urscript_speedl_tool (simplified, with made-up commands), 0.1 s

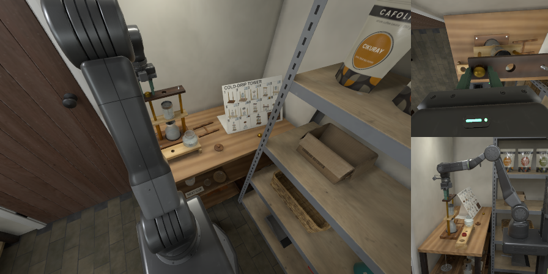R -268 397 647, 0 100 0, 89 0 46, 38. Base. Camera 1458, 0 73 68, 100 0 0

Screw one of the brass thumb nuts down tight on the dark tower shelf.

speedl(in_tool([0.000, 0.000, 0.000, 0.00, 0.00, -2.11]), a=5)
rq_move(167)
set_base([0.000, 0.000, 0.00])
